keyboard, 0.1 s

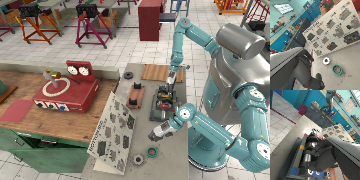R 197 792 801, 0 100 0, -53 0 -85, 32, tips 21 22 125, 24 68 125, 6 69 126. L 76 736 393, 0 100 0, 97 0 26, 31, tips 16 -15 108, 16 -79 109, 6 -44 74. Base. Camera 938, -5 70 71, 100 7 0

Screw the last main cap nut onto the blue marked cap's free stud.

R> a5 w5 x5 thumb -1 1 0 L> x1
